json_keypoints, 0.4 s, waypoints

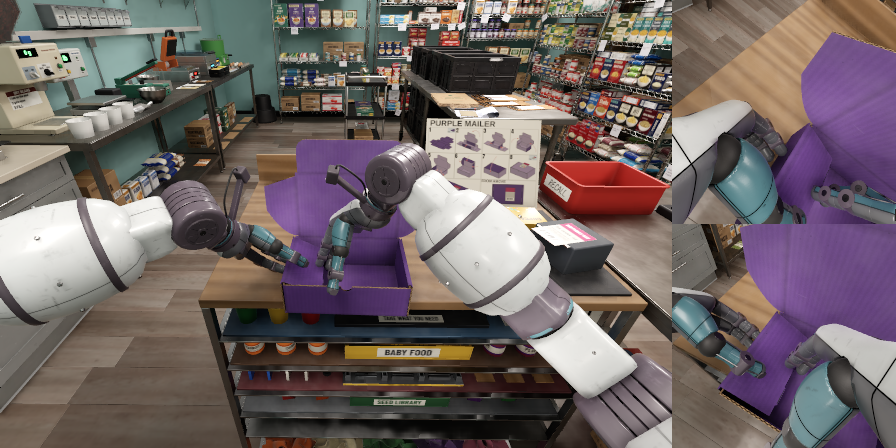R 738 15 90, -36 34 -87, 93 15 -33, 119, tips 21 -14 152, 29 129 154, 6 131 154. L 787 98 78, 12 -79 -60, -67 -51 54, 74, tips 21 -13 154, 29 -106 155, 5 -109 155. Base. Head 0 31. Camera 226 0 514, 85 0 -52, 0 -100 0
{"right": {"points": [781.7, -26.0, 193.5, 673.5, 4.6, 112.4, 803.1, 25.9, 66.7], "thumb": [21.3, -13.9, 151.8], "index": [29.5, 129.0, 153.7], "middle": [5.8, 130.6, 154.3]}, "left": {"points": [772.7, 192.6, 150.4, 755.8, 73.7, 103.7, 818.8, 121.8, 53.1], "thumb": [21.5, -13.1, 153.8], "index": [29.3, -105.9, 155.0], "middle": [5.5, -109.2, 154.5]}, "base": [0.0, 0.0, 0.000], "head": [0.000, 0.548]}

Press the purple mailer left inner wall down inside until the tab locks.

{"right": {"points": [782.8, -23.2, 188.3, 674.2, 7.1, 107.5, 803.5, 28.8, 61.4], "thumb": [21.2, -13.6, 152.4], "index": [30.0, 129.9, 153.8], "middle": [5.5, 130.8, 154.3]}, "left": {"points": [778.5, 204.4, 140.0, 761.2, 80.8, 108.6, 821.2, 122.1, 50.8], "thumb": [21.3, -13.2, 153.5], "index": [29.6, -106.3, 154.8], "middle": [5.5, -105.9, 154.5]}, "base": [0.1, -0.1, 0.000]}
